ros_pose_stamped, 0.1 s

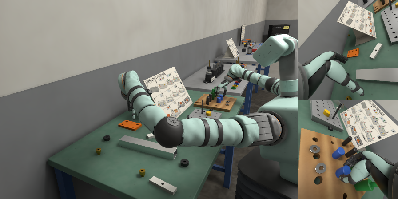R 619 -433 54, 0 -1 -100, 56 83 0, 24, tips 13 19 104, 21 56 106, 6 57 106. L 570 392 194, 0 0 -100, -87 50 0, 81, tips 13 10 103, 18 -89 104, 3 -90 105. Base. Camera -171 914 589, 72 -61 -34, -66 -75 -4
right_pose: {position: {x: 0.6195, y: -0.4327, z: 0.0538}, orientation: {x: 0.295, y: 0.956, z: -0.003, w: 0.001}}
right_gripper: {position: 0.0243}
right_thumb: {thumb_x: 0.0131, thumb_y: 0.0192, thumb_z: 0.1045}
right_index: {index_x: 0.0205, index_y: 0.0556, index_z: 0.1059}
right_middle: {middle_x: 0.0057, middle_y: 0.0566, middle_z: 0.1055}
left_pose: {position: {x: 0.5696, y: 0.3919, z: 0.1939}, orientation: {x: -0.499, y: 0.866, z: -0.001, w: 0.001}}
left_gripper: {position: 0.0806}
left_thumb: {thumb_x: 0.0127, thumb_y: 0.0103, thumb_z: 0.1033}
left_index: {index_x: 0.0178, index_y: -0.0890, index_z: 0.1043}
left_middle: {middle_x: 0.0034, middle_y: -0.0895, middle_z: 0.1052}
base: {forward: 0.0000, left: 0.0000, turn_left: 0.000}

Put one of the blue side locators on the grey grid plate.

right_pose: {position: {x: 0.6192, y: -0.4330, z: 0.0538}, orientation: {x: 0.295, y: 0.955, z: -0.003, w: 0.001}}
right_gripper: {position: 0.0069}
right_thumb: {thumb_x: 0.0140, thumb_y: 0.0325, thumb_z: 0.1015}
right_index: {index_x: 0.0194, index_y: 0.0475, index_z: 0.1038}
right_middle: {middle_x: 0.0052, middle_y: 0.0504, middle_z: 0.1035}
